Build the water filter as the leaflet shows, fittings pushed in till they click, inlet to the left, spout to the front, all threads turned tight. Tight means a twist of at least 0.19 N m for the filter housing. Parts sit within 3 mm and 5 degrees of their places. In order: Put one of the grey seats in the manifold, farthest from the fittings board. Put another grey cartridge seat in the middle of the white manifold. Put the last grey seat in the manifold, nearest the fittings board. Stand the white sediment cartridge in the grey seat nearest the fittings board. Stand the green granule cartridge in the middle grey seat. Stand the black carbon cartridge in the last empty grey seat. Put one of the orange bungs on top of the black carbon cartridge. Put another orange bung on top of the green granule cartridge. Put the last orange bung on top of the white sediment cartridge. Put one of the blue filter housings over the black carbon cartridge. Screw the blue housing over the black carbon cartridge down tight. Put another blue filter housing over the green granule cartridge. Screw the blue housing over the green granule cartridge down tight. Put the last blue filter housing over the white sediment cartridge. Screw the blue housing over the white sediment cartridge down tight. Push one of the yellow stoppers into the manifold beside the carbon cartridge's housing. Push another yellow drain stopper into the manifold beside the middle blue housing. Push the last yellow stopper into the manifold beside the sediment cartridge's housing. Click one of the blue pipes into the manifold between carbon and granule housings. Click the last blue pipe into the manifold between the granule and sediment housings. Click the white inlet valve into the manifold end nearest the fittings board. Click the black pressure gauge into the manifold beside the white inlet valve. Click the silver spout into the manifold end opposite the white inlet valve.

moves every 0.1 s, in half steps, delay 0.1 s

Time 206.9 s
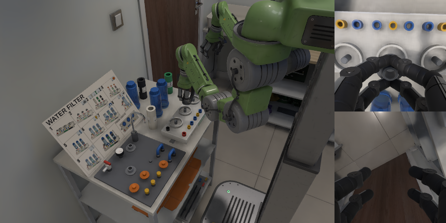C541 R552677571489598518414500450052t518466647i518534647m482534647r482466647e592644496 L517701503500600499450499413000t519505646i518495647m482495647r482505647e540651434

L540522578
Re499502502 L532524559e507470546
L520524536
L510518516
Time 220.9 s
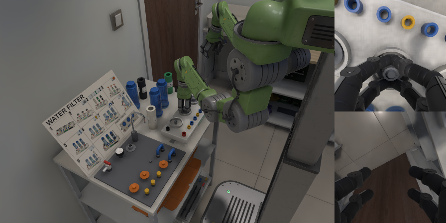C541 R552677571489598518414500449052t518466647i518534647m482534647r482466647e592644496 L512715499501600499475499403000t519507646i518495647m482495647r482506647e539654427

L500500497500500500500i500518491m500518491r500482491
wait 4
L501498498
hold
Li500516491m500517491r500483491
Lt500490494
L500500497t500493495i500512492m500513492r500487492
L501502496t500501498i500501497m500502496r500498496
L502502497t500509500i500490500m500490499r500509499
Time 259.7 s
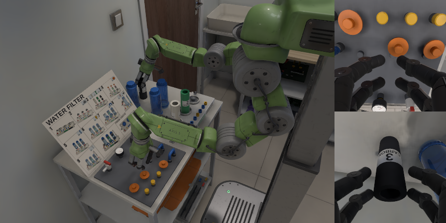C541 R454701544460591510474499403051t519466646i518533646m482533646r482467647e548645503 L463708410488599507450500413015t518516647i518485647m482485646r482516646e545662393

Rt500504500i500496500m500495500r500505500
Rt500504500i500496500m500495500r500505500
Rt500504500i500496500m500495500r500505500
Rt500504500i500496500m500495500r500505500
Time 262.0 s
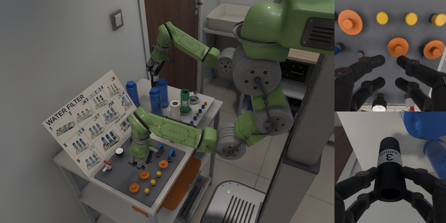C541 R476681542467592523442499419028t519478646i518522646m482521646r482479646e562649496 L463708410488599507450500413015t518516647i518485647m482485646r482516646e545663393

R602484469498532496500
R600490462498532496500
R598496458500532497500
R596502454498534496500
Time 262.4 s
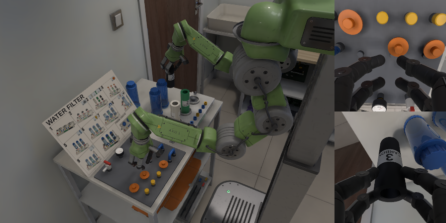C541 R497678536474592529425499434028t519478646i518522646m482521646r482479646e577653489 L463708410488599507450500413015t518516647i518485647m482485646r482516646e545663393

R591510450497534498500
R583516451497534498500
R570520454498532496500
R552520464498530496500
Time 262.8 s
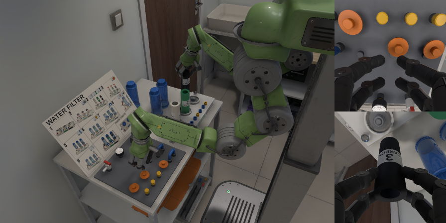C541 R516679526482593533411499455028t519478646i518522646m482521646r482479646e592656481 L463708410488599507450500413015t518516647i518485647m482485646r482516646e545663393

R536522475498526499500e529498490 Le500502500
R521518483498520499500
R510512490498512499500
R505506497498506499500
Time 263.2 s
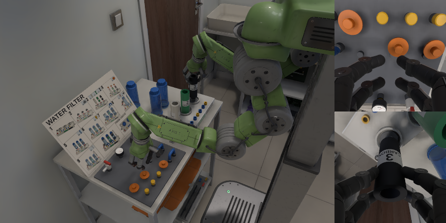C541 R524684520489593535404500472028t519478646i518522646m482521646r482479646e599656478 L463708410488599507450500413015t518516647i518485647m482485646r482516646e545663393

hold
R503500500
hold
hold
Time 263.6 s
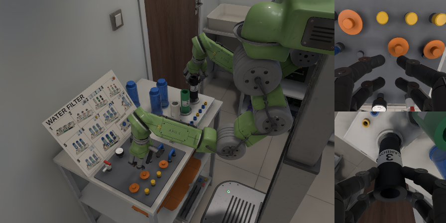C541 R525685519491593534403500474028t519478646i518522646m482521646r482479646e599656478 L463708410488599507450500413015t518516647i518485647m482485646r482516646e545663393

R502498501502500501500
R502500501504500501500
R503506500506500502500
R503512500506500502500
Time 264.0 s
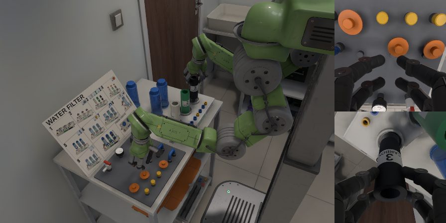C541 R525685520490593536403500474028t519478646i518522646m482521646r482479646e599657478 L463708410488599507450500413015t518516647i518485647m482485646r482516646e545663393

R503518500
R501522498502500501500
R501522498
R503520500
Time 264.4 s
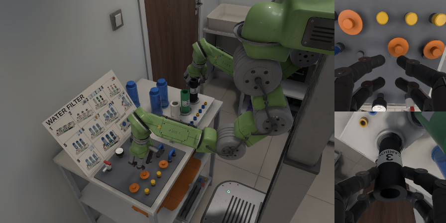C541 R525690519490592538403500474028t519478646i518522646m482521646r482479646e601659478 L463708410488599507450500413015t518516647i518485647m482485646r482516646e545663393

R503512500
hold
hold
hold
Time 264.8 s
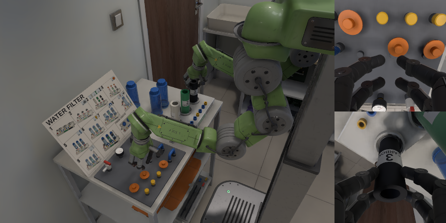C541 R524691520489592538403499474028t518478646i518522646m482521646r482479646e601660478 L463708410488599507450500413015t518516647i518485647m482485646r482516646e545663393

R503498500
Rt500511496m499484495
hold
hold
R503500500t500508497i500488496m500487496r500514495 L503498500500502503500t500502499i500498499m500497500r500502500
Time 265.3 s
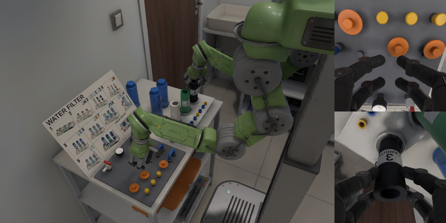C541 R524691520490592538403500474028t519478646i518522646m482521646r482479646e601660478 L463708410488599507450500413015t518516647i518485647m482485646r482516646e545663393

R503502500t500503499i500495499m500495499r500505499 L502496497502506504500t500506499i500493499m500493500r500507500
Rt500499500i500501500m500501500r500499500 L501498496505512509500t500506500i500493500m500493500
R503500500t500499500i500501500m500501500r500499500 L501502493508518512500
R503488500t500498500i500502500m500501500r500499500 L499506489510522513500
